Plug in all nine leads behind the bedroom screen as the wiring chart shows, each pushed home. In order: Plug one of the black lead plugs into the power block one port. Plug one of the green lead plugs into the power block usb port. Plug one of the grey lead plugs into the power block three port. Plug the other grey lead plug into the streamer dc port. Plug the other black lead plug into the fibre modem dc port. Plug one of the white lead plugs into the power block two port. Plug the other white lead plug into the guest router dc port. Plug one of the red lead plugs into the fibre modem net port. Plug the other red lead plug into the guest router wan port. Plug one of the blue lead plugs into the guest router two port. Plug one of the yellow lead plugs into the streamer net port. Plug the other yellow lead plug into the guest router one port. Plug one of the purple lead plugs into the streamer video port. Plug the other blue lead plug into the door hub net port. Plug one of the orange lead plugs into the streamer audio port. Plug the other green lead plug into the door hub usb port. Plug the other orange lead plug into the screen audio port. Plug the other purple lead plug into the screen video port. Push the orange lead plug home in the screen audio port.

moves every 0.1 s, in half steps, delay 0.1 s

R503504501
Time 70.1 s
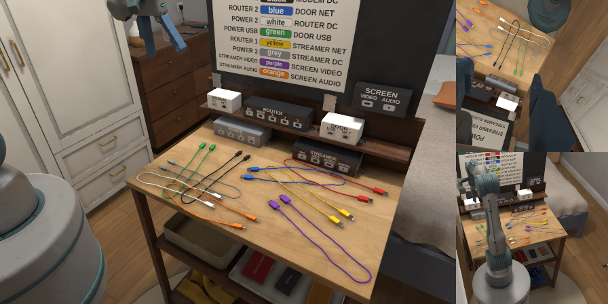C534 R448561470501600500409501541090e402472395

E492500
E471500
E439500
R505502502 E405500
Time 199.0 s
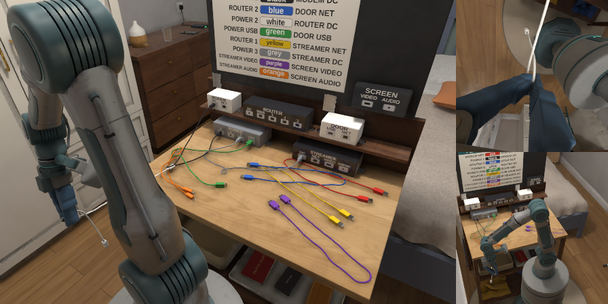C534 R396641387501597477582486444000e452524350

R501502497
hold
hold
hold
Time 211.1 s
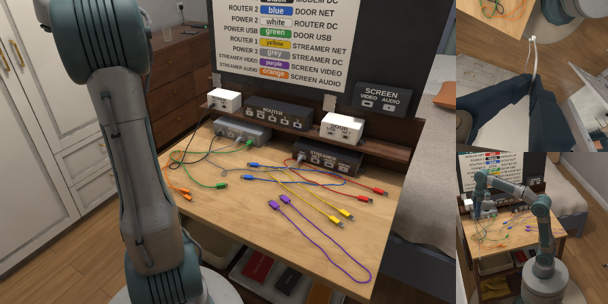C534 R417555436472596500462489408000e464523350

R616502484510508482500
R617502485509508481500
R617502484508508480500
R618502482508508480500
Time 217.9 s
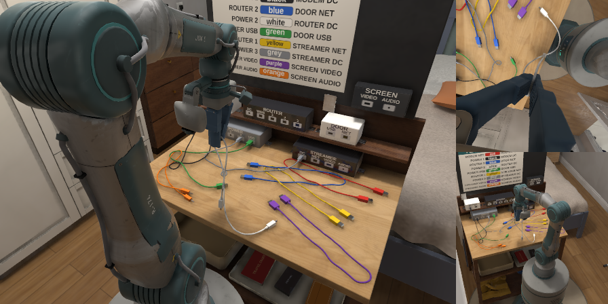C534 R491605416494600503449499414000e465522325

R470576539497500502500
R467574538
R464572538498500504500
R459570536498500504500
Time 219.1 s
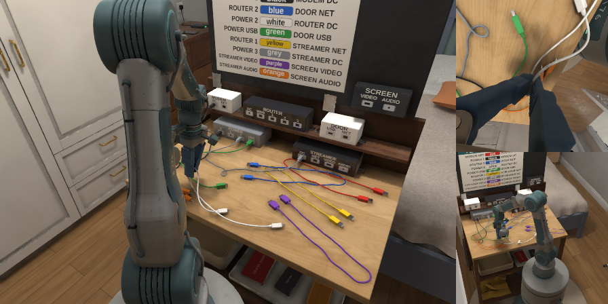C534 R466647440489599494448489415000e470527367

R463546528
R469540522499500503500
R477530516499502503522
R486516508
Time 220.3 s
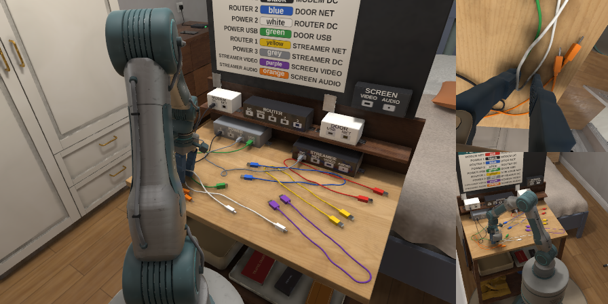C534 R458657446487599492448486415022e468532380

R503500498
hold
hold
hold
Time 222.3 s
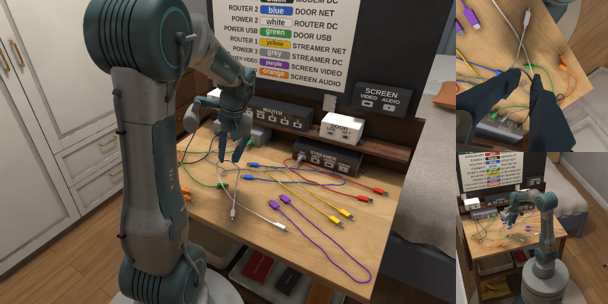C534 R497629433483598509402482511022e475523351

R575482476500562500500
R576480475500562500500
R574482474499562498500
R569482476499556498500
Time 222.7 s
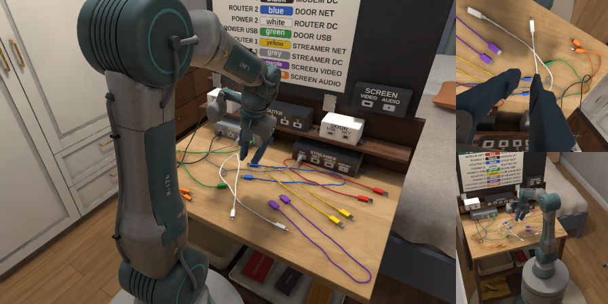C534 R513624428488598516417481552022e475522346

R561484478499550498500
R546488485500538500500
R529494489500526500500
R514498493
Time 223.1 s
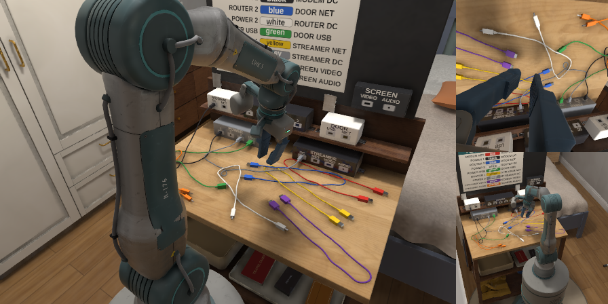C534 R525621425493598519438481576022e475522344

R505500496500504497500
hold
hold
hold
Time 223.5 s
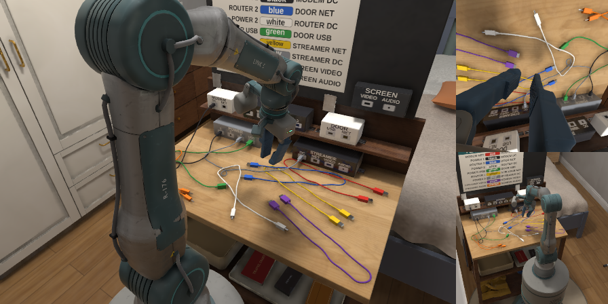C534 R526621424494598519441481579022e475522343

hold
R496502499
hold
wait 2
R495506496502484501497
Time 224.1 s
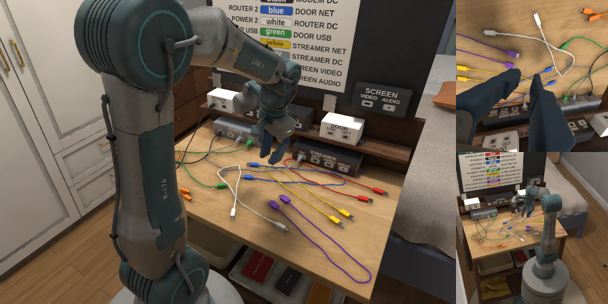C534 R526621424495598519441482578022e475522343

R489510495502468501500
R485514493502452501500
R481516491501444501500
R482518489501440501500
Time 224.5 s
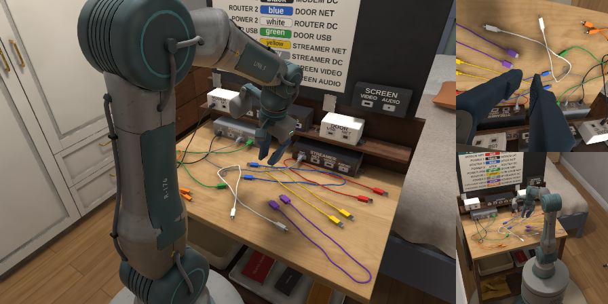C534 R524622424490598518426481565019e476522344

R482518489501440502500
R482516489501438502500
R483516490501438502500
R482518489499438503500
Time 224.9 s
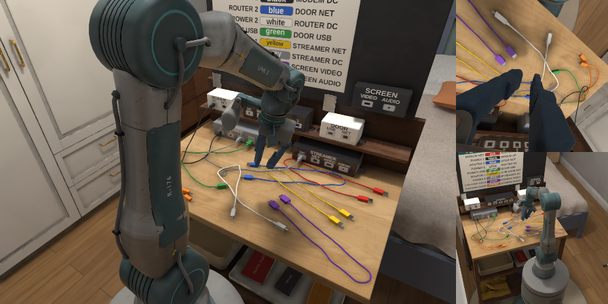C534 R521626422483598513406480527019e478523347

R482518489498440502500
R483518489500440502500
R484516490500440502500
R484516488500438502500
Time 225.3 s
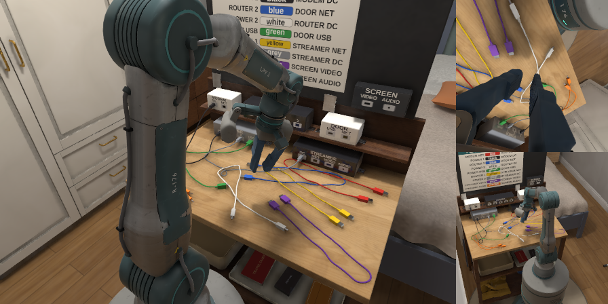C534 R517629420478597504404478485019e481524351

R483518487500438502500
R483518487499440502500
R483518489499440502500
R486518488499440502500
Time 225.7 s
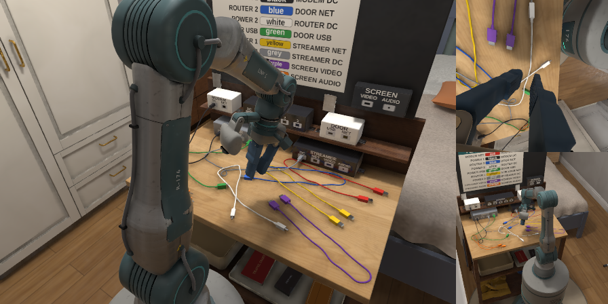C534 R514632418477597493420477445019e482524354

R486518489499438502500
R486516488499440501500
R486516488497440500500
R485518488497440499500
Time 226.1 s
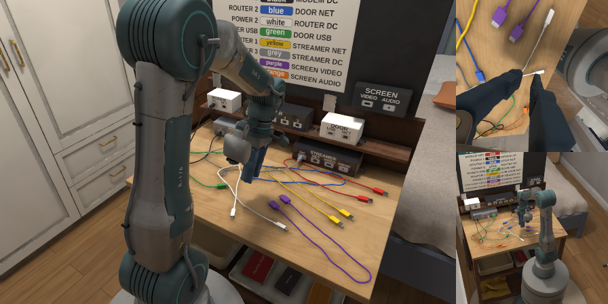C534 R511636416481597482451475416019e482525358

R486518489500438500500
R486518490500438500500
R488516490500440500500
R489518489498440500500
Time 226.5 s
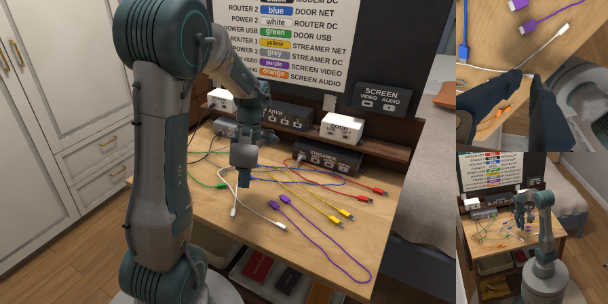C534 R509639414491596475492475404019e480525359

R488518490498440500500
R487518490498440500500
R488516491498440498500
R488516492501440498500
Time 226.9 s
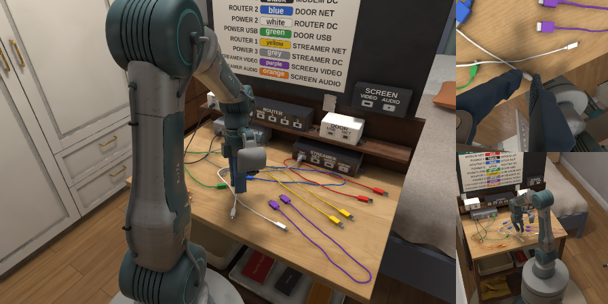C534 R506643412503596472534473410019e478525359

R489516490500440500500
R489518491500440500500
R489520494500438500500
R489520495500438497500
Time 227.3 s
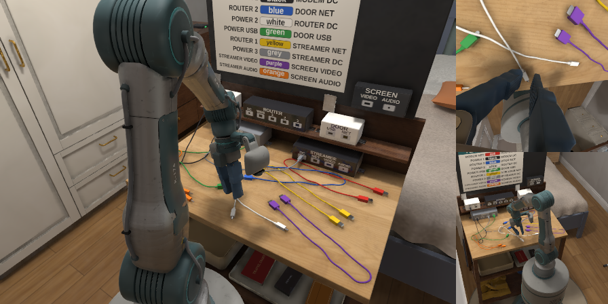C534 R504646411515596475568472433019e475524357

R489518493500440497500
R491518494502444499500
R493516495500450500500
R495512498500466500500
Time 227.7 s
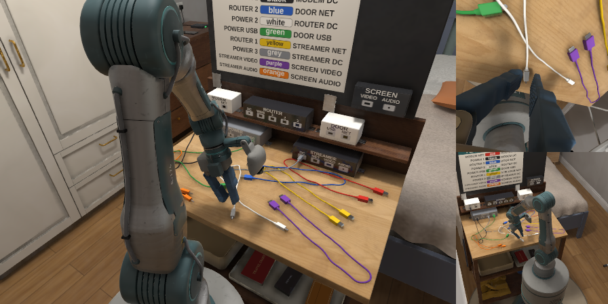C534 R502649410526595484590470468019e472523354

R496508499502480499500
R500506498502490500500
hold
R500502498500498500500
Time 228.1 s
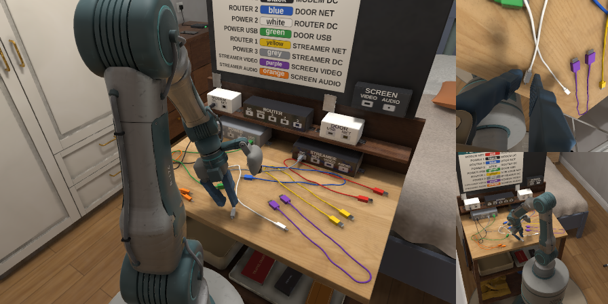C534 R501651410529595489594470485019e472523352

hold
hold
hold
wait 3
R508520499
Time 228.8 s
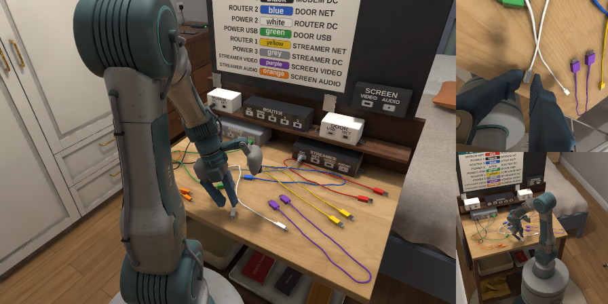C534 R501651410529595489594470486019e472523352

R516538497500500502500
R514546498
R508538499502500502494
R504526497502500500500
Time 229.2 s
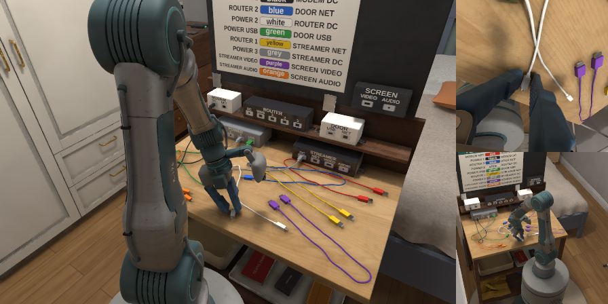C534 R503658410528595489595471486019e473524357

R503516495
R502508498
R502508498500500500497
hold
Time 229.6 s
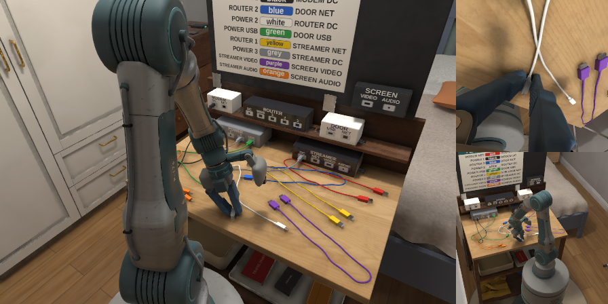C534 R504660410528596490595471486012e474525360

R502508498500500500494
hold
hold
hold
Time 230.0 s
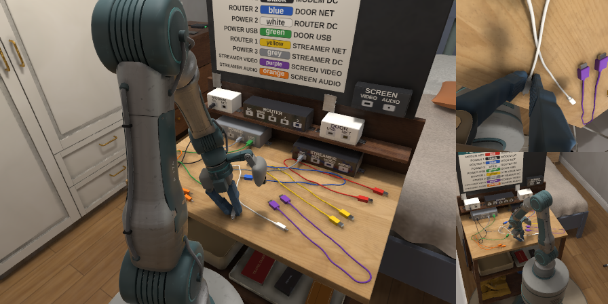C534 R504660410528596490595471486010e474525359

R502504498
R502494498
R502482498
R500472498
R500474498
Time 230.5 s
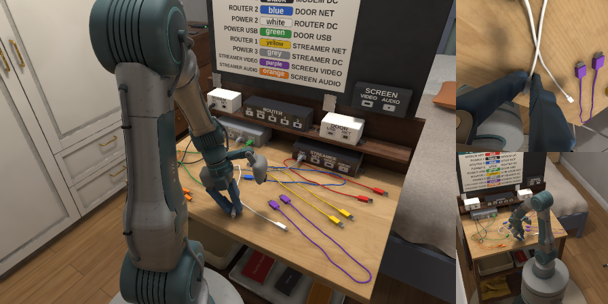C534 R504657410528596490595471486010e474524358

hold
hold
hold
hold
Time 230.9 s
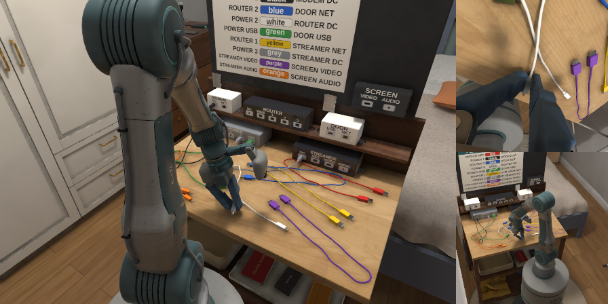C534 R504655410528596490595471486010e473524355

R497488507500514500500
R497474517498530500500
R495458527498546500500
R494450533498556499500
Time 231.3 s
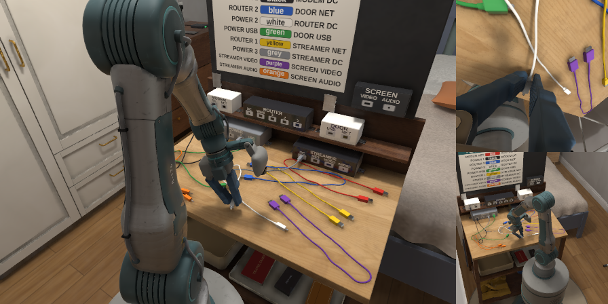C534 R504651412526595486592471473010e473524355

R492444535497560499500
R492444538498562501500
R492444539498564501500
R492446538496564501500
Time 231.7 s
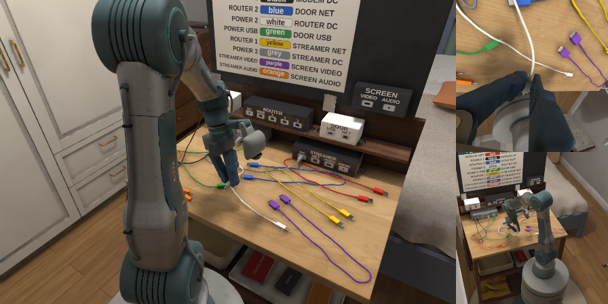C534 R502639420518595475572471437010e474525359

R491448541496564501500
R492454544497564500500
R492462549499562502500
R490470552499562502500
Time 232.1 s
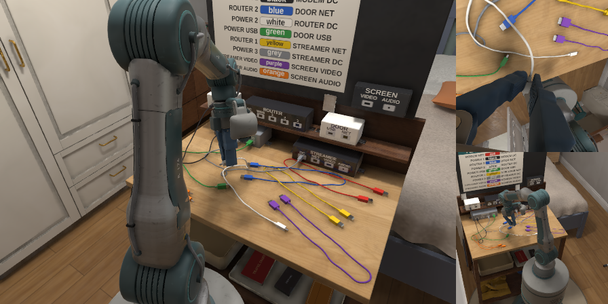C534 R500628429504595469537469412010e476527365

R489480560499564502500
R489488563498564502500
R488496567498562502500
R488500570500562502500
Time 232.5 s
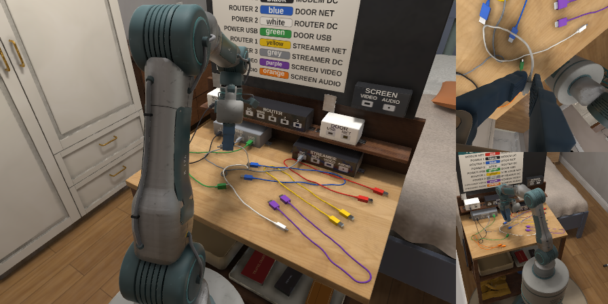C534 R498624441489594469495468405010e480530375

R488502572502564502500
R490502571502564501500
R490502573501562502500
R489502574501562502500
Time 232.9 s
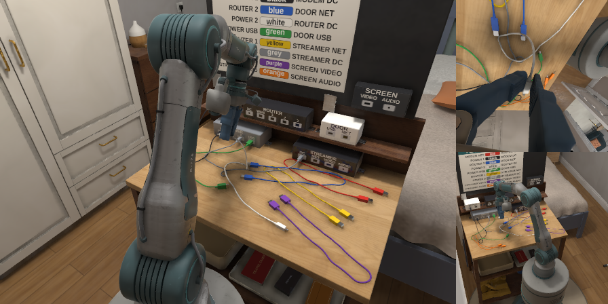C534 R496624456476594477454468417010e484536384

R487502574502564503500
R489500573504564502500
R490500573504562501500
R490502575503562502500
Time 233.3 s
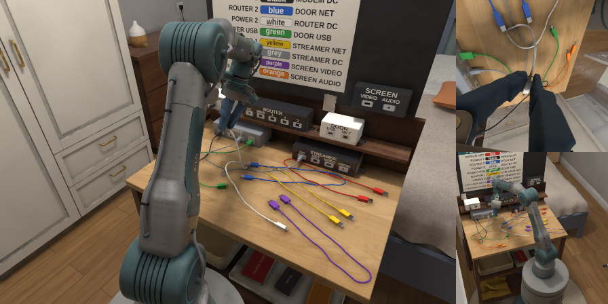C534 R494624472467594491423467445010e486540390

R491506573502564501500
R493508571502564501500
R493516565504564501500
R496524558504562501500
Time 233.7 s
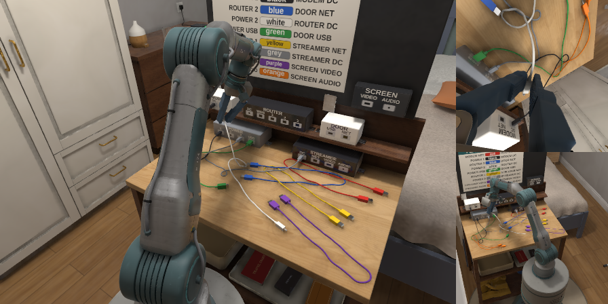C534 R492625487465594506407467485010e487543395

R497536552504564498500
R498548544504564498500
R498558537504562499500
R499564532504556499500
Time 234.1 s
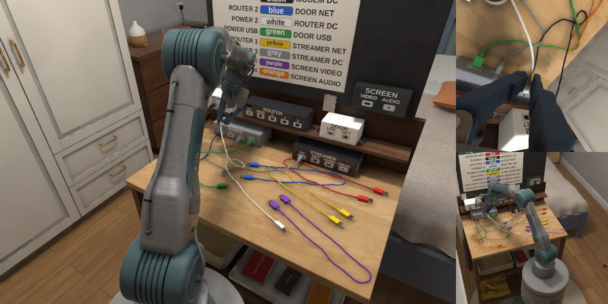C534 R491633498472593522410466527010e486544396

R501570523504542498500
R503574514504526498500
R504570507502512499500
R504560502
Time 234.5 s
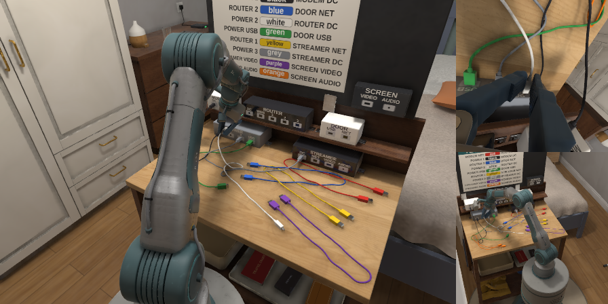C534 R492647503479593530420466549010e485547400

R503542500
R502526499
R502514499
R502508499
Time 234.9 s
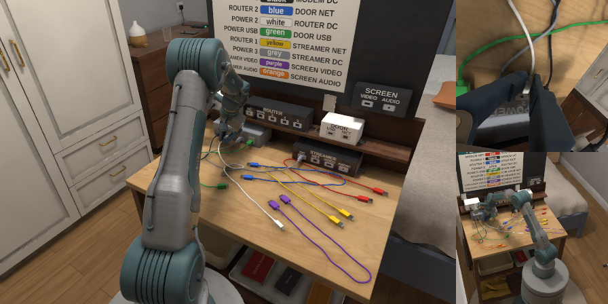C534 R492655504479593530420466549010e485550403

hold
R502502499
R500502497
hold
hold
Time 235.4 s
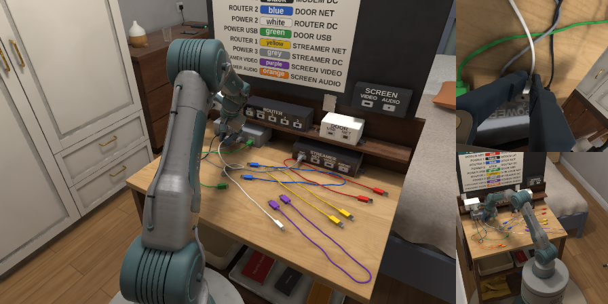C534 R492656504479593530420466549010e486550404

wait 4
R500500497
hold
hold
R504500502
R506500505
R507500507
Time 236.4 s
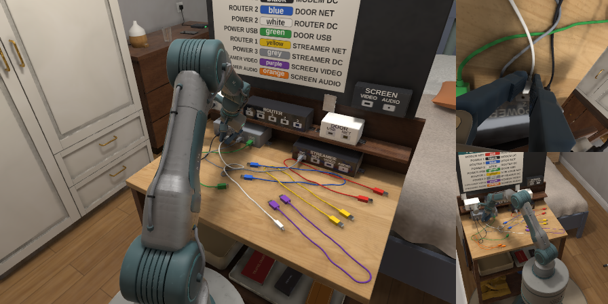C534 R493655504479593530420466549010e486550404

R506500508
R506500508
R506500508
R507500507502500499500
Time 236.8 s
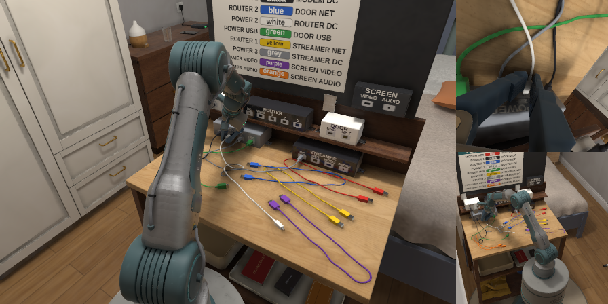C534 R494655506479593530420466549010e486552405

R508500509
R510500510
R511500512
R511500512
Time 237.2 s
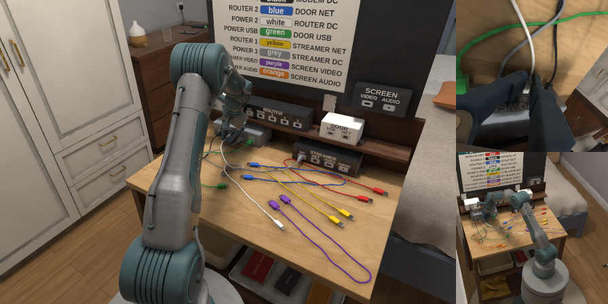C534 R494655507479593529420466549010e487553406

R507500507
R503500501
R501500497
R499500496
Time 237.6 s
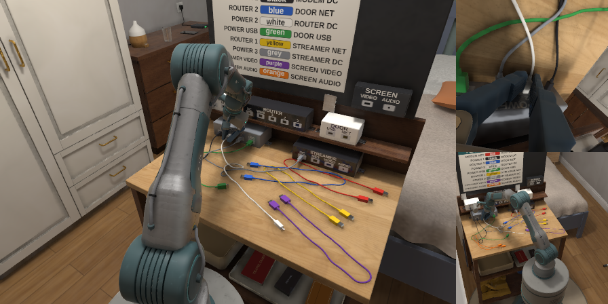C534 R495655508479593530420466549010e487553406

hold
hold
R501500497500500500510
R501500497500500500508
hold
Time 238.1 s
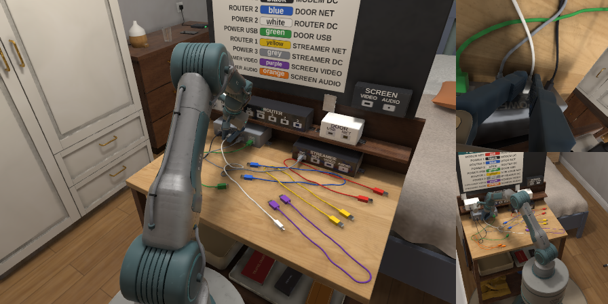C534 R495655508479593530420466549010e487553406

hold
R502488492
R503464483
R502434474499500498500
